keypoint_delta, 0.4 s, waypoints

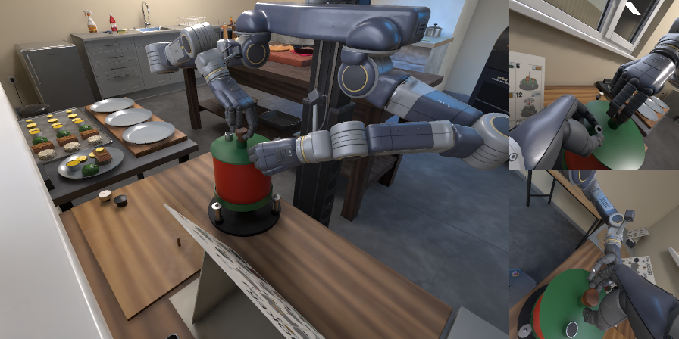R -37 303 630, 0 100 0, 75 0 -66, 36, tips 15 22 124, 24 72 126, 6 73 125, -10 40 66, -21 39 60. L 2 339 583, -39 50 77, 89 0 45, 6, tips 16 -30 124, 16 -57 125, 7 -45 63, -10 -43 56, -22 -42 51. Base. Camera 582, 0 56 83, 100 0 0

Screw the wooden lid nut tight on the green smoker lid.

R502502500495501501505501499t500499501i500500500m500499500r499500500l500500499 L499501500496501497506501502t499485495i502514494m500500500r500500500l500500500 B500500500
